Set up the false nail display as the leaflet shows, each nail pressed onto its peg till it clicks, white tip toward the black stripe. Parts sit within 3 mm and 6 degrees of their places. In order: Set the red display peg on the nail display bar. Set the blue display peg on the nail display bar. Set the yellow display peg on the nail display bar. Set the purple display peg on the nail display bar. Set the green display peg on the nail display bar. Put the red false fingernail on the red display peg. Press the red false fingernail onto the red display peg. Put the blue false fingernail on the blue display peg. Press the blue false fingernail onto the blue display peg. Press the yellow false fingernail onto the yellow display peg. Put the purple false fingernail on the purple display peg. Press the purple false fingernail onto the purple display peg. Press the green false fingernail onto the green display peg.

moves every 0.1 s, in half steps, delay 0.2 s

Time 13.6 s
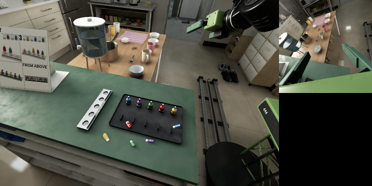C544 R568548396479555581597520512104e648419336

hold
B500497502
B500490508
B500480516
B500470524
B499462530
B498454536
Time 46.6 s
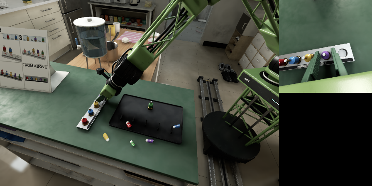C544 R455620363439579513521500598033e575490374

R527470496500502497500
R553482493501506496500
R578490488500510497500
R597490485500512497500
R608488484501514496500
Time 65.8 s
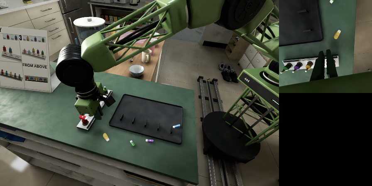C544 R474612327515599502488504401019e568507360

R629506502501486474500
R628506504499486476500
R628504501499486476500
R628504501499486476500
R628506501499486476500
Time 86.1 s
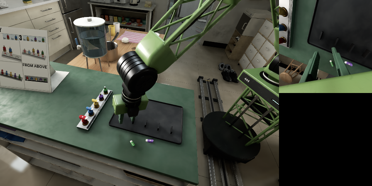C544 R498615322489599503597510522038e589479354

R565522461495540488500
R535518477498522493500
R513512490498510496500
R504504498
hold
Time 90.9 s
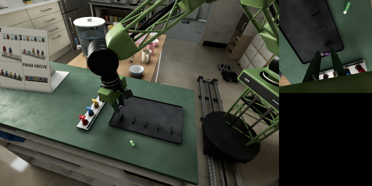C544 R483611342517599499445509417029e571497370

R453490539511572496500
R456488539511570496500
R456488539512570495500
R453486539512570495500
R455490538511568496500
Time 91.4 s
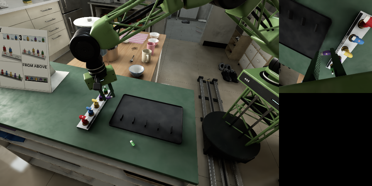C544 R469607354521598497404519479029e563507378

R464494530508556497500
R475502523507540498500
R486520514504522498500
R495530503502508501500
R498526499
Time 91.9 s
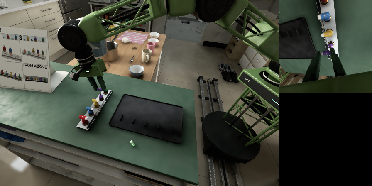C544 R461606361521598494406522524029e558517383

R501506498500500500500
hold
hold
hold
hold
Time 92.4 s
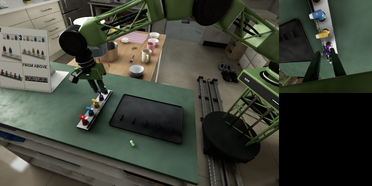C544 R461610361521598494406522526029e557518383

hold
R500504500500500497500
R500510497500500494500
R500514497498500496500
R501512498500500497500
R500508500
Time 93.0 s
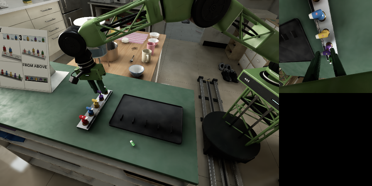C544 R461611361524597494407524526029e556521383

R498508499500500500507
R500502500
hold
hold
hold
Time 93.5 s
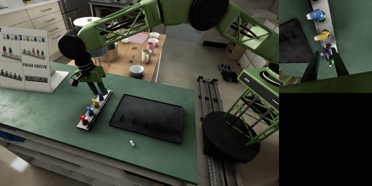C544 R461613361524597494407525526036e556522383

R500496500
R500492500
R500486500
R500482500
R500484500
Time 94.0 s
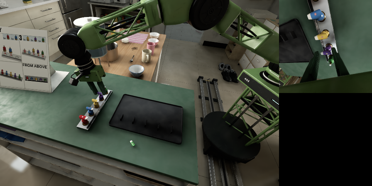C544 R461611361524597494407525526036e556521383

R500488500
hold
hold
R500500500500500500464
hold
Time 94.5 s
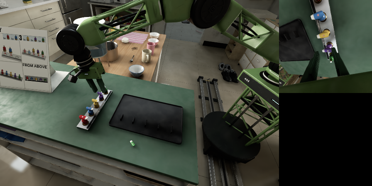C544 R461609361524597494407525526036e556520383

hold
hold
hold
hold
hold
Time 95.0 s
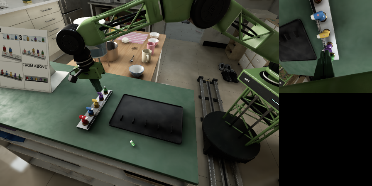C544 R461609361524597494407525526000e556520383

R499502502500500503500
R497506500502500510500
R496508499504500517500
R497510497505500522500
R496514499506500524500
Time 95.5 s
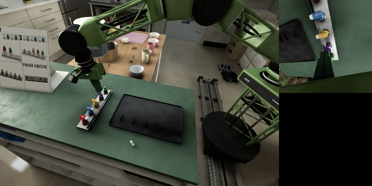C544 R460610361518598495405518526000e558515382

R494512500506500524500
R496514502504500517500
R499510502502500510500
R498512499
R500516500
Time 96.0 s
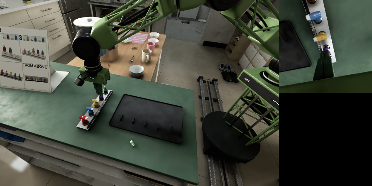C544 R459613361500600500404501527000e564505381

R500518500
R500518500
hold
R500518500
hold
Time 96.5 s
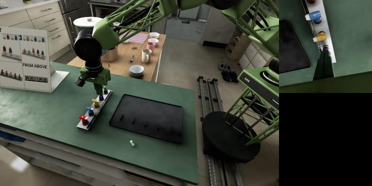C544 R459613361500600500404500527000e564505380

hold
R500508500
R500496500
R501478498
R505460491498498499500
R518472473493488496500
R535498453488480492500
R554514430481470489500
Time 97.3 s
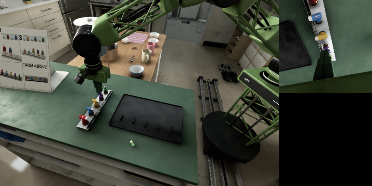C544 R460608359500600498403501525000e566502380

R567516412475464489520
R571516408472462489500
R572516406469462490500
R570516405468462491500
R572514406468464494500
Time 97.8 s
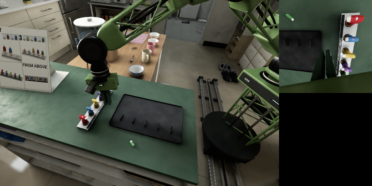C544 R476612338513597480401511492018e569498373

R572514406467464496500
R570514405467466498500
R564514413469472500500
R557512427473476501500
R539514452480484502500
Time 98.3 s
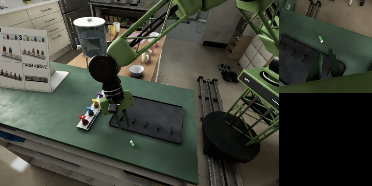C544 R496616312526587459410507457020e572497365

R521516473487490500500
R508510488
R501502496
hold
hold
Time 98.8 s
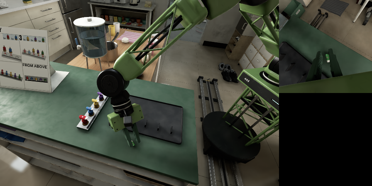C544 R503619302531582451415500447020e572499362

hold
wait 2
R500508500
R502516501
R502524501
R502526501500498500500
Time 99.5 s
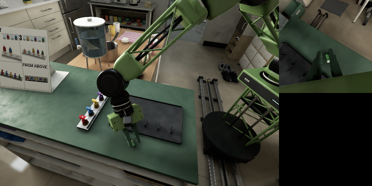C544 R503620302531582451415500447020e572500362

R501522498
R501514498
R500506500
hold
hold
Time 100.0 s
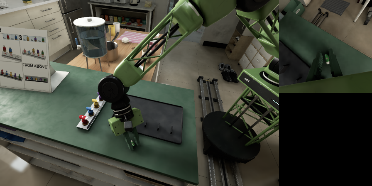C544 R503625302531582451416500446020e570502361

hold
hold
R500502500
R500500500
hold
R500500500502500501480
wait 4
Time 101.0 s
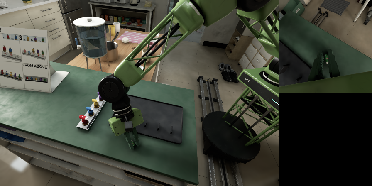C544 R503625302531582452416500446011e571502361

hold
hold
hold
R500476500
R497454503499498502500
R494456510499488510500
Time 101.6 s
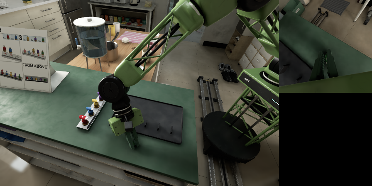C544 R503624302531582452416500446010e571501361

R487476521497474519500
R480488533498458530500
R472494545498446540500
R470496548498440543500
R468496549499438541500
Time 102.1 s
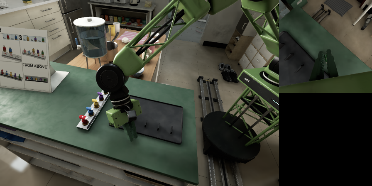C544 R500616308526587458433485427010e574495364

R470496548502436538500
R470496548504434538500
R468498549504432538500
R468496549506432534500
R470496548507432532500
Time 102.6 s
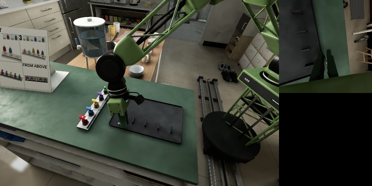C544 R491615321514595471497471404010e575491368

R470496548510430532500
R470494551512430529500
R468494549512430526500
R470494548513430524500
R470494548516428524500
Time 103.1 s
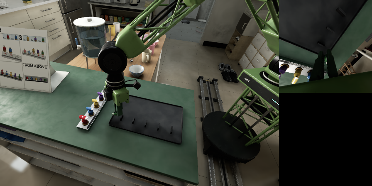C544 R482614337500599484570489429010e576489372

R468494547517428523500
R468494547517428520500
R470494548520428517500
R471494549523428517500
R470492548524428515500
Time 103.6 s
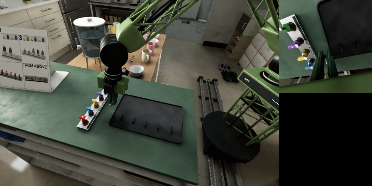C544 R473612350487599496599513492010e576487375

R470492548525428514500
R468494547526428512500
R468492547526428512500
R470492548528428511500
R470492548530430508500
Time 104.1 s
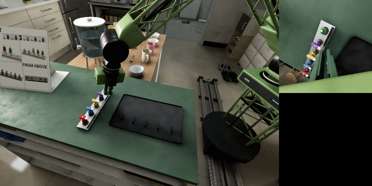C544 R466610362475597505582518555010e576486380

R472492542529434506500
R476496535525444505500
R484502525517462504500
R491512513512480502500
R498510506506492500500
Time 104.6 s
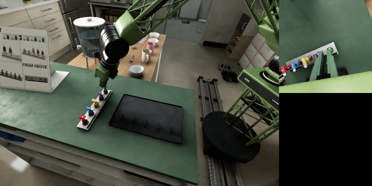C544 R458608373465593510534502594010e575486384

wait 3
R500500500
hold
hold
R497504500500498503500
R496510502499496504500
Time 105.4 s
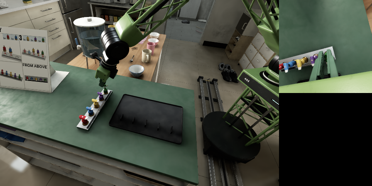C544 R458610375464593512529499596010e575486384

R497512500
R500512500
R500512500
R500512500500500497500
R500510500498500496500
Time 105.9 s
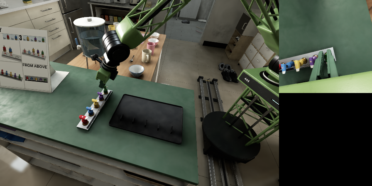C544 R457613375462592511527500596010e574488384

R500514500498500496500
R500516500
R500518500500500497500
hold
hold
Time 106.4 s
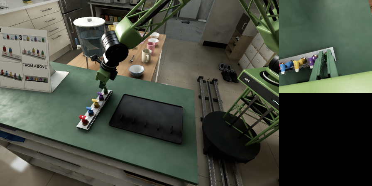C544 R457613375465593510527500596010e573489384

R497510500
R497504500500500500510
R498502499
hold
hold
R502494501
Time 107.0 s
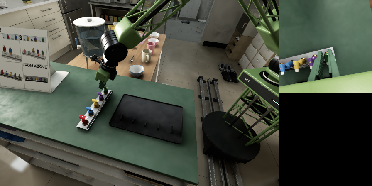C544 R457614375465593510527500596020e573489384

R504478501502500501500
R512458502503500505500
R532440506505500512500
R548430512509498518525
R558422512507494522500
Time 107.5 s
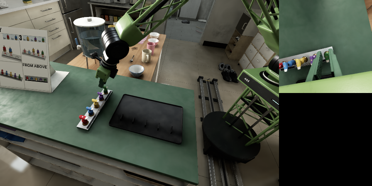C544 R459607375462592511527499596020e579481384

R560424509505492522500
R552436507501494517500
R534456503500496513500
R516482500
R507494501500498500500
